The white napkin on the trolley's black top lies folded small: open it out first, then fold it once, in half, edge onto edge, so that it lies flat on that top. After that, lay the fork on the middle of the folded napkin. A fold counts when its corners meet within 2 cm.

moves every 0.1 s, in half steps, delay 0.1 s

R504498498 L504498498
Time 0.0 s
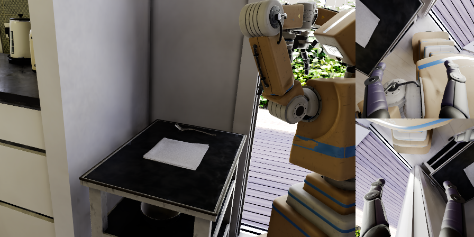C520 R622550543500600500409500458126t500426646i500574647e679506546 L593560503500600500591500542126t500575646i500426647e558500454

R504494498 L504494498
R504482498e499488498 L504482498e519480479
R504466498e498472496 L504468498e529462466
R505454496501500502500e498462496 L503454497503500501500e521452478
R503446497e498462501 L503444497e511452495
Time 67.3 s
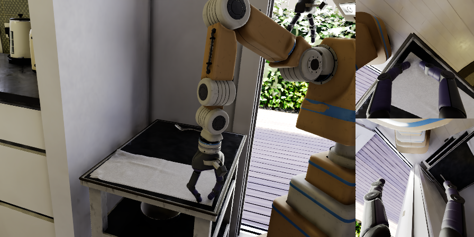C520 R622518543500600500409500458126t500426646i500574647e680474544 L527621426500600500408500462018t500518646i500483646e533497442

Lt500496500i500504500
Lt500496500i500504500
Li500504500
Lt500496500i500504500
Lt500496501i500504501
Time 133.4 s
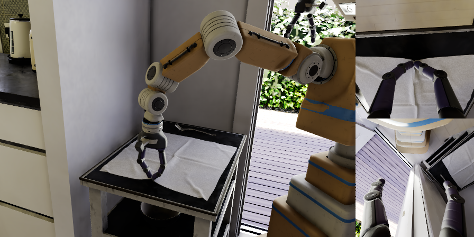C520 R622518543500600500409500458126t500426646i500574647e681474544 L487617447500600500407500536000t500506646i500490647e530511435

L496494458
L495490463
L500472478
L506452500
L516432522
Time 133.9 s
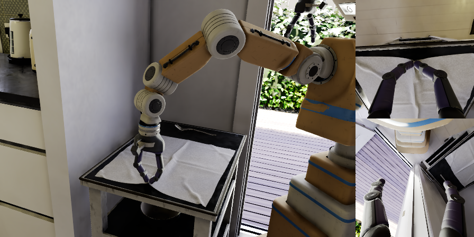C520 R622518543500600500409500458126t500426646i500574647e681474544 L486615439500600500407500536000t500506646i500490647e531509433

L521422539
L524422551
L525428559
L527438564
L530446572
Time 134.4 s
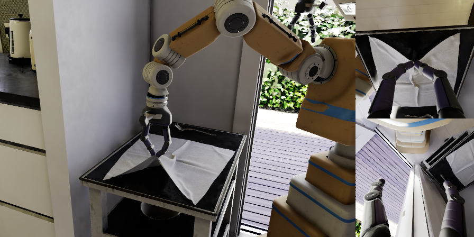C520 R622518543500600500409500458126t500426646i500574647e681474544 L490597450500600500407500536000t500506646i500490647e537495435

L531456578
L532464582
L534472586
L534480586
L535488587
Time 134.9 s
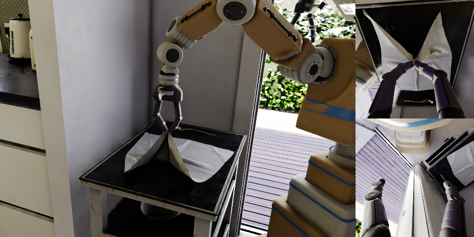C520 R622518543500600500409500458126t500426646i500574647e680474544 L498586470500600499407500536000t500506646i500490647e539489441

L535496587
L535504587
L534510586
L533518584
L532526582
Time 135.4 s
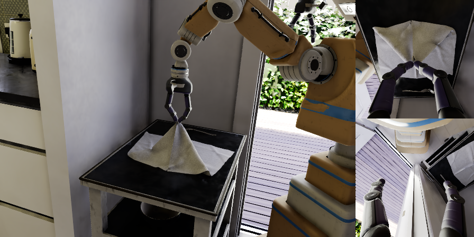C520 R622518543500600500409500458126t500426646i500574647e680474544 L507587494500600499407500536000t500506646i500490647e535489454

L532536580
L529544574
L527548564
L523552555
L518552542
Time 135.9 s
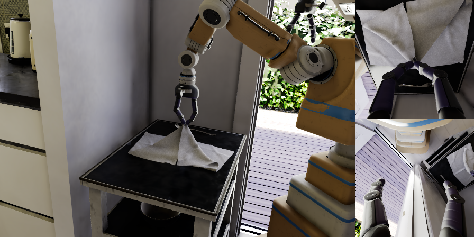C520 R622518543500600500409500458126t500426646i500574647e680474544 L514598514500600499407501536000t500506646i500490647e532494472

L515552531
L511546521
L509538516
L505520507
hold
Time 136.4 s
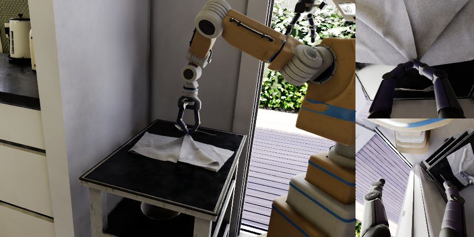C520 R622518543500600500409500458126t500426646i500574647e680474544 L518611523500600499407501536000t500506646i500490647e530502484

hold
L504496498
L504498500
L505508507
L508518514
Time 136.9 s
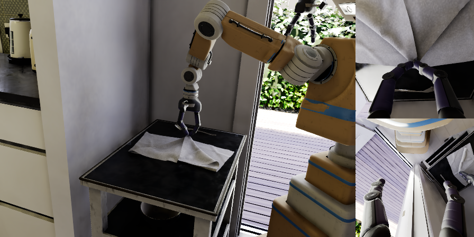C520 R622518543500600500409500458126t500426646i500574647e681474544 L518613523500600500407500536000t500506646i500490647e530503484

L510522519
L511520517
L508512510
hold
hold
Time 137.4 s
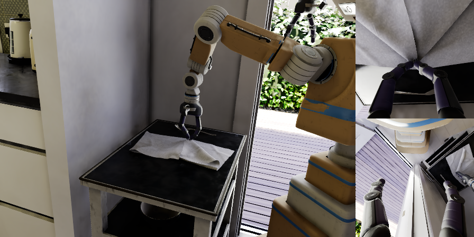C520 R622518543500600500409500458126t500426646i500574647e680474544 L520618527500600500407500536000t500506646i500490647e530506489

hold
Lt500488494
Lt500494496i500513494
Lt500505499i500501498
Lt500512499i500492499
Lt500513500i500489500
hold
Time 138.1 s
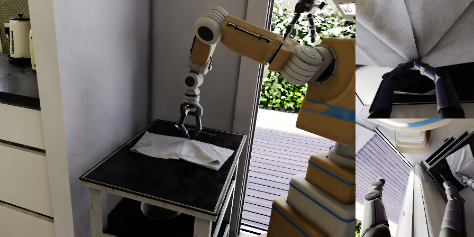C520 R622518543500600500409500458126t500426646i500574647e680474544 L520618527500600500407500536003t500510645i500491646e530506489

hold
Lt500501500i500498500
hold
Lt500499500
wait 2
L501470497500498500500
L501442491
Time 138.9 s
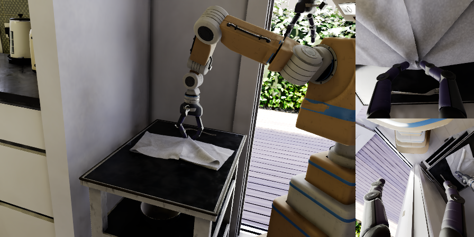C520 R622518543500600500409500458126t500426646i500574647e680474544 L520618527500600500407500536022t500519646i500481646e530506489

L496434469500498500500
L488446446500498500500
L482464425500496500500
L479478415
L481488413498498501500
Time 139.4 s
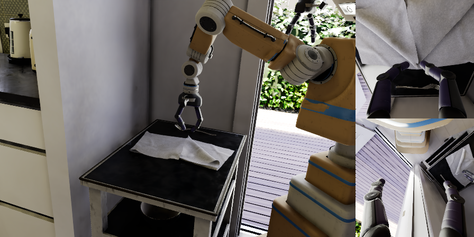C520 R622518543500600500409500458126t500426646i500574647e680474544 L517605517500600501406500533022t500519646i500481646e530498475

L482494412498498501500
L483502414
L485508419500498500500
L489514429498498501500e502510454
L491516438498498501500e503508466
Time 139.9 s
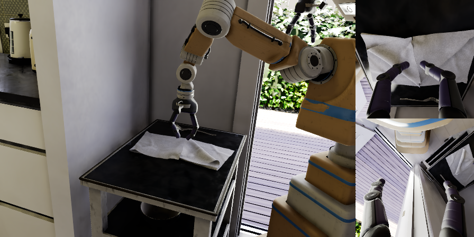C520 R622518543500600500409500458126t500426646i500574647e681474544 L512605495501600501405500532022t500519646i500481646e529500454

L496508465498498501500
hold
hold
hold
L503498497501486497500
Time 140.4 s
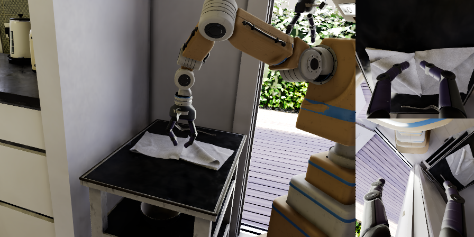C520 R622518543500600500409500458126t500426646i500574647e681474544 L510608487500600500405500530022t500519646i500481646e529501449

L502500495501472493500
L500502496501468491500
L501502497501468493500
L503502497501468493500
L502502495503468492500
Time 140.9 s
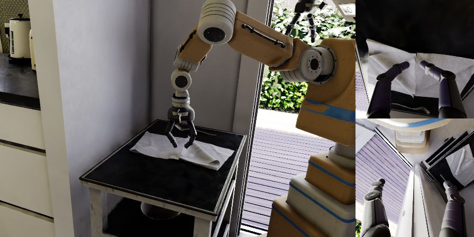C520 R622518543500600500409500458126t500426646i500574647e681474544 L510609486506600502401505509022t500519646i500481646e528503448

L502502495502466490500
L502502495501466491500
L502502495501468491500
L503500497501468493500
L503500497501466493500
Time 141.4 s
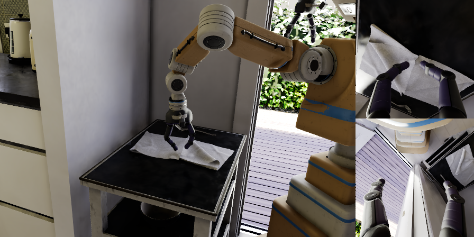C520 R622518543500600500409500458126t500426646i500574647e681474544 L510611485513599506403514479022t500519646i500481646e528507444

L502502495501468493500
L502502495502468490500
L502502495502468490500
L502502495501468493500
L502502495501470493500
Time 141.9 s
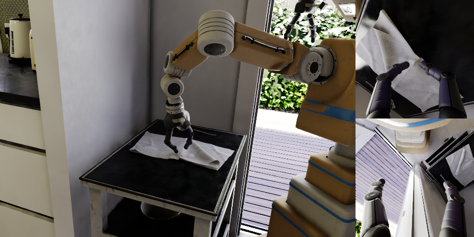C520 R622518543500600500409500458126t500426646i500574647e681474544 L510612485518598512415522452022t500519646i500481646e528511441

L503500497500480496500
hold
hold
L504496498
hold
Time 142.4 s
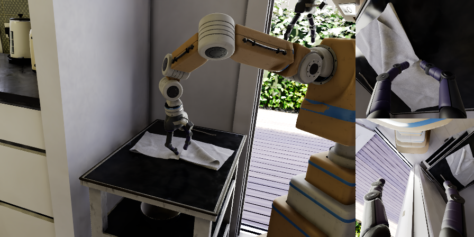C520 R622518543500600500409500458126t500426646i500574647e681474544 L510613484519597515424524440022t500519646i500481646e528512439

hold
hold
L504494498
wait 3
L500502496510492492500
L497508493518484481500
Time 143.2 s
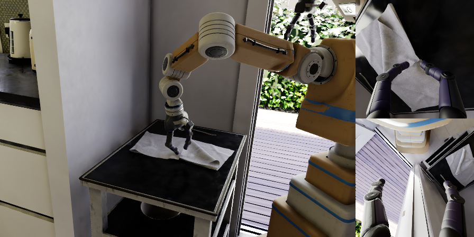C520 R622518543500600500409500458126t500426646i500574647e681474544 L510612484520597516424525440022t500519646i500481646e528512439

L497512493521480478500
L498514494519482479500
L501518497515486485500
L504520498511490491500
L508514503508494494500
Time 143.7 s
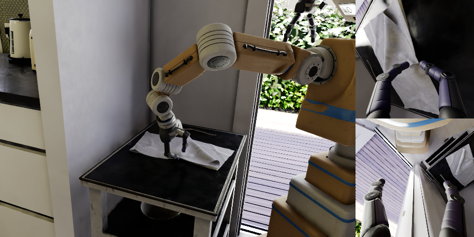C520 R622518543500600500409500458126t500426646i500574647e681474544 L509617483532588535440547435022t500519646i500481646e528518436

L509504507
hold
L504496500500500500500
hold
L504498498
hold
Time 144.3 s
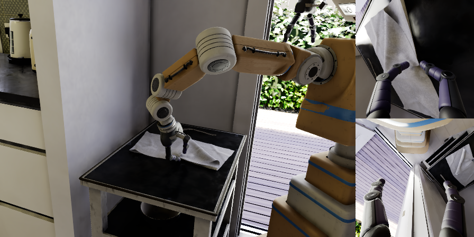C520 R622518543500600500409500458126t500426646i500574647e681474544 L510619485533586538443550435022t500519646i500481646e528520435

L509496501
L515496500
hold
hold
hold
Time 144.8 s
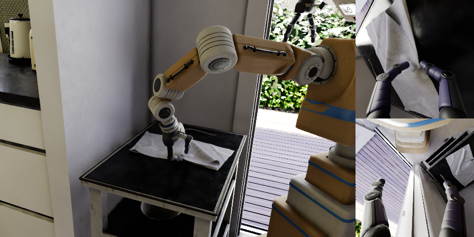C520 R622518543500600500409500458126t500426646i500574647e681474544 L512619485533586538442550435022t500519646i500481646e528519435

Lt500495500i500505500
hold
hold
Lt500495500i500505500
Lt500495500i500505500
Li500505500
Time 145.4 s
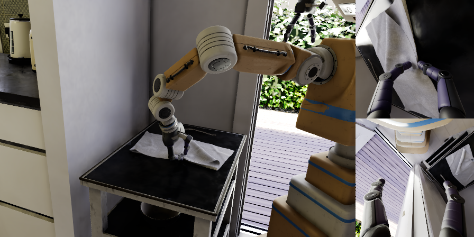C520 R622518543500600500409500458126t500426646i500574647e681474544 L512619485533586538442550435010t500513646i500486647e528519435

Lt500495500i500505500
Lt500495500i500505500
Li500505500
Lt500495500i500505500
Lt500494500i500506500
Li500507499
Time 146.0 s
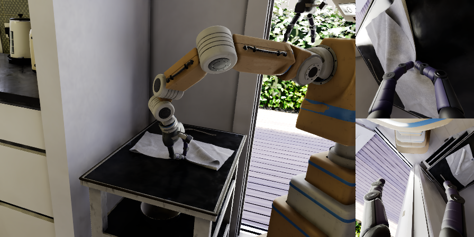C520 R622518543500600500409500458126t500426646i500574647e681474544 L512619485533586538442550435000t500507647i500491648e528519435

Lt500495498i500507497
Lt500490495i500515493
Lt500485493i500521490
Lt500484492i500523489
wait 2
L510484502
L516470506
L518464506
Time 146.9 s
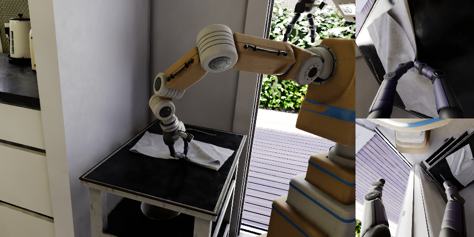C520 R622518543500600500409500458126t500426646i500574647e681474544 L513617485533586538442550435000t500506647i500491649e528519434

L518466506
L512478502
hold
hold
hold
hold
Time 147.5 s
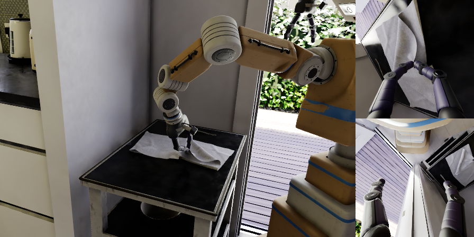C520 R622518543500600500409500458126t500426646i500574647e681474544 L515612486533586538442550435000t500506647i500492648e530514433

L521482509495506504500
L539468520489512511500
L553460528487516514500
L560464529485518515500
L568472532483520516500
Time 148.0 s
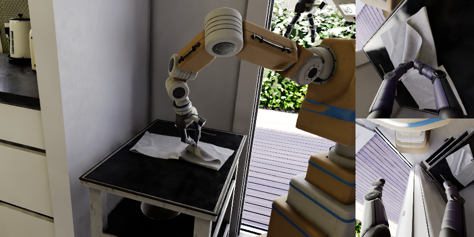C520 R622518543500600500409500458126t500426646i500574647e681474544 L523606490529591528433541437000t500506647i500492649e531509433

L573482534483520516500e484504535
L573490534483522516500
L570498533485522515500
L566506533488520514500
L566512533489520511500
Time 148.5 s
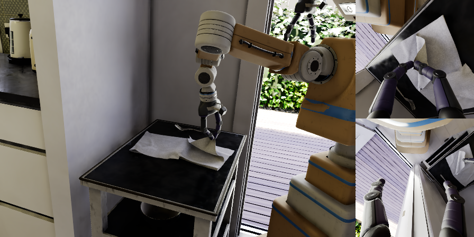C520 R622518543500600500409500458126t500426646i500574647e680474544 L541605499518598508417520447000t500505647i500491649e527510443

L563520532491522510500
L561528531491522510500
L555532527490520508500
L546532522492518508500
L530520515
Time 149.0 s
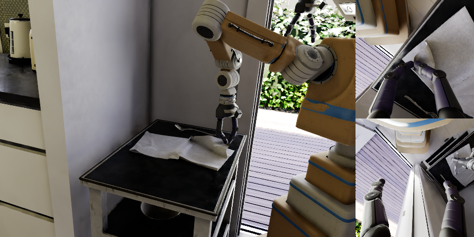C520 R622518543500600500409500458126t500426646i500574647e680474544 L556612506509600496408506462000t500505647i500491649e528503474

L515506505501504502500
hold
L502496499
hold
hold
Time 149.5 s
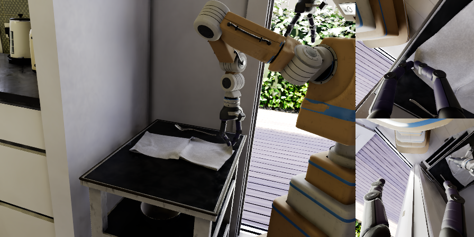C520 R622518543500600500409500458126t500426646i500574647e680474543 L558614507507600495406505465000t500505647i500491649e530503483

hold
L500498500
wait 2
L502496499
hold
L504498500
L507506501
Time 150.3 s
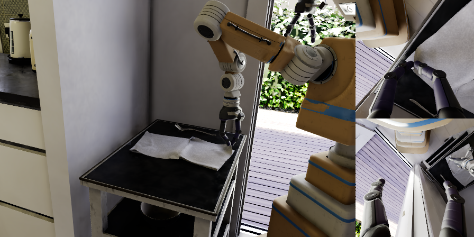C520 R622518543500600500409500458126t500426646i500574647e680474544 L558614507507600495406505465000t500505647i500491649e529503483

L510512504
L510514504
L510512504
L510514502
L510510502
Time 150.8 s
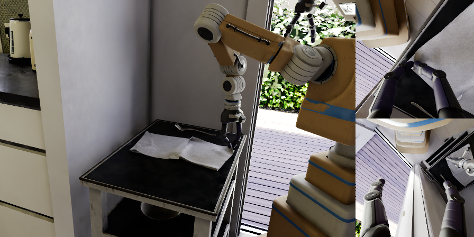C520 R622518543500600500409500458126t500426646i500574647e680474544 L560618508507600495406505465000t500505647i500491649e530505487

L507504501
hold
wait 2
Lt500490494i500517491
Lt500501498i500505496
Lt500510499i500494498
